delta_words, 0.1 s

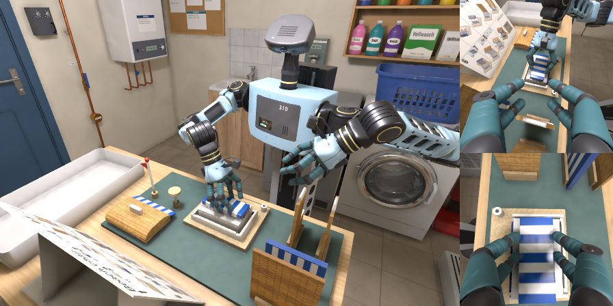R 0 501 573, 38 88 -29, -50 -7 -86, 47, tips 19 -32 131, 19 31 131, -19 35 131, -19 -34 131. L 151 346 512, -71 67 21, 29 0 96, 35, tips 18 26 131, 19 -26 131, -19 -26 131, -19 26 131. Base. Camera 600, 0 50 87, 100 0 0

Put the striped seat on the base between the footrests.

R down 2 near 1 tipaway 3 tipright 2 open 1t500500500i500500500m500463488r500537488 L right 0 open 1t500500500i500500500m500500500r500500500 B500500500
